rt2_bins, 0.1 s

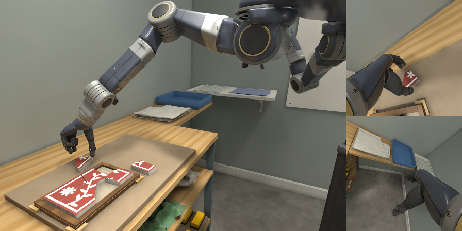R 508 -326 1177, 0 0 -100, 100 0 0, 96, tips 15 -12 123, 21 106 124, 4 106 125, -13 107 122, -28 104 102. L 494 564 925, 0 0 -100, -81 -59 0, 70, tips 15 -4 124, 24 -90 125, 7 -90 125, -10 -40 66, -21 -39 59. Base. Camera -235 653 1253, 81 -51 -29, -54 -84 0

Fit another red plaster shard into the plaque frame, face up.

0 128 128 128 128 128 128 0 128 128 128 128 128 128 128 128 128 128 128 128 128 128 128 128 128 126 128 128 128 68 128 128 128 128 128 128 128 128 128 128 128 128 128 128 128 128 128 128
